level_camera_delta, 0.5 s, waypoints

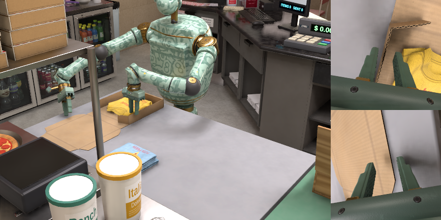R -525 929 1932, 20 72 -67, -59 63 50, 37. L -171 899 1868, -4 100 -5, -77 1 64, 26. Base. Camera 1810, -1 43 90, 100 1 0

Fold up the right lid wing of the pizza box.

R501502499 L500523500500500500500 B500500500
